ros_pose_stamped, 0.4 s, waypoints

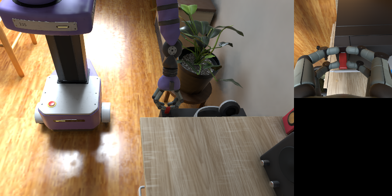R 304 482 544, 47 2 -88, -1 100 2, 12, tips 18 -14 130, 18 14 131, -18 15 130, -18 -15 130. Camera 808 268 1240, -62 15 -77, 9 99 12
pose: {position: {x: 0.3042, y: 0.4821, z: 0.5444}, orientation: {x: -0.002, y: 0.970, z: 0.009, w: 0.243}}
gripper: {position: 0.0124}
thumb: {thumb_x: 0.0184, thumb_y: -0.0143, thumb_z: 0.1303}
index: {index_x: 0.0184, index_y: 0.0141, index_z: 0.1308}
middle: {middle_x: -0.0184, middle_y: 0.0148, middle_z: 0.1302}
ring: {ring_x: -0.0184, ring_y: -0.0150, ring_z: 0.1300}

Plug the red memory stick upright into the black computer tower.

pose: {position: {x: 0.3040, y: 0.4815, z: 0.5424}, orientation: {x: -0.002, y: 0.970, z: 0.009, w: 0.242}}
gripper: {position: 0.0172}
thumb: {thumb_x: 0.0184, thumb_y: -0.0173, thumb_z: 0.1303}
index: {index_x: 0.0184, index_y: 0.0171, index_z: 0.1308}
middle: {middle_x: -0.0184, middle_y: 0.0059, middle_z: 0.1254}
ring: {ring_x: -0.0184, ring_y: -0.0058, ring_z: 0.1252}
